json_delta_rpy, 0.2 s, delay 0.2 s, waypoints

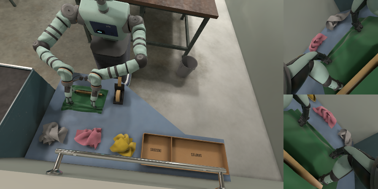R 640 -123 15, -5 0 -100, 100 0 -5, 66, tips 12 1 105, 18 78 105, 4 82 105. L 640 32 15, -5 0 -100, -100 0 5, 67, tips 13 0 105, 18 -77 105, 4 -82 105. Base. Camera 961 297 875, -44 5 -90, -12 99 11

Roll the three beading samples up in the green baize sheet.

{"right": {"position": {"x": 5.4, "y": -1.6, "z": 4.3}, "rotation": {"roll": 0.0, "pitch": 0.9, "yaw": 0.4}, "grip": 0.74, "thumb": {"thumb_x": 0.0, "thumb_y": 2.7, "thumb_z": 0.0}, "index": {"index_x": 0.0, "index_y": -2.6, "index_z": 0.0}, "middle": {"middle_x": 0.0, "middle_y": -3.5, "middle_z": 0.0}}, "left": {"position": {"x": 5.5, "y": -1.6, "z": 4.4}, "rotation": {"roll": 0.3, "pitch": 1.2, "yaw": 0.2}, "grip": 0.74, "thumb": {"thumb_x": 0.0, "thumb_y": -4.0, "thumb_z": 0.0}, "index": {"index_x": 0.0, "index_y": 2.1, "index_z": 0.0}, "middle": {"middle_x": 0.0, "middle_y": 3.7, "middle_z": 0.0}}, "base": {"forward": -0.3, "left": -0.3, "turn_left": 0.0}}
